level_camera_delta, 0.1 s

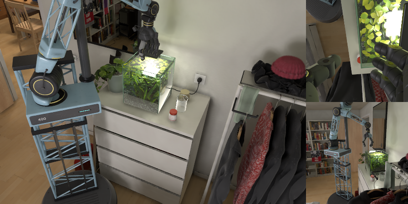R -1 711 1365, -1 100 0, 53 1 85, 61, tips 0 -43 176, 30 40 178, 0 40 178, -30 40 178. Camera 1159, 3 62 78, 100 -5 0

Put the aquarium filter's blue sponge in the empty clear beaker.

R495500555501495501499t500501500i500500500m500500500r500500500
